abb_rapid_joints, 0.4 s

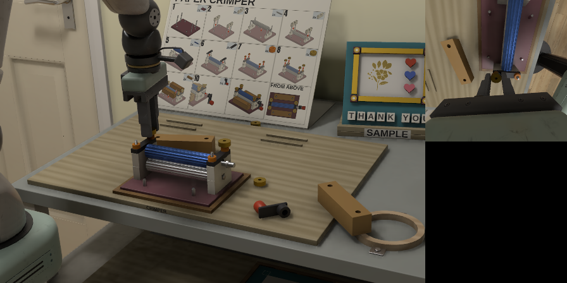R joints 32 14 21 126 -8 41 -105, 419 -86 111, 0 0 -100, -99 -16 0, 23. Torso joints 470. Camera -659 -831 611, 81 45 -38, 47 -88 -5
MoveAbsJ [31.8,14.1,21.2,125.9,-7.9,41.0,-104.5], vmax, fine, tool0;
g_MoveTo 23.1;
Set_torso [470.0];

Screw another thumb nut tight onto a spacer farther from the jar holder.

MoveAbsJ [24.0,13.5,12.4,125.9,-4.5,40.7,-59.3], vmax, fine, tool0;
g_MoveTo 17.1;
